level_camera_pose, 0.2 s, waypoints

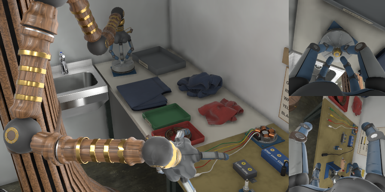R 116 757 884, 40 68 61, 91 -37 -19, 195, tips 0 -110 179, 109 0 179, 0 109 179, -109 0 179. L -192 864 2080, 1 100 0, 100 0 10, 42, tips 0 31 178, 31 0 179, 0 -31 178, -30 0 179. Base. Camera 962, -3 49 87, 100 5 0
R529689471540568561591463481195t500500500i500500500m500500500r500500500 L452716770501600500600500510042t500500500i500500500m500500500r500500500 B500500500

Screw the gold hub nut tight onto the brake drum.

L452716770501600500586500550042i499500500m500499500
